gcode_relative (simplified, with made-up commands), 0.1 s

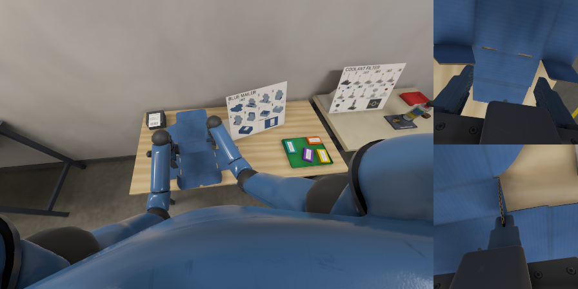R 552 -78 76, 8 0 -100, 0 -100 0, 2. L 465 159 120, 3 0 -100, -100 0 -3, 88. Base. Head -10 60. Camera 96 -12 861, 49 -9 -87, -18 -98 0

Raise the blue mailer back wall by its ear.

T1 G91 G1 X-4.8 Y-0.2 Z0.1 A-0.1 B-3.9 C0.0 S0.0
